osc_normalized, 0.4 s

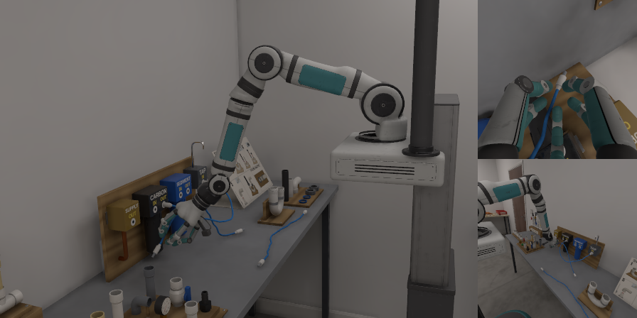R 707 170 125, 64 25 -72, 72 13 68, 36, tips 0 -26 147, 25 -8 147, 15 21 146, -16 21 146, -25 -8 147. Base. Camera -102 1436 711, 39 -90 -22, -92 -39 -4

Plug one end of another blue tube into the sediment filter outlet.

[0.146, 0.087, -0.154, -0.024, 0.003, -0.012, 0.54, 0.000, 0.000, 0.000, 0.000, 0.000, 0.000, 0.000, 0.000, 0.000, 0.000, 0.000, 0.000, 0.000, 0.000, 0.000, 0.000, 0.000, 0.000]
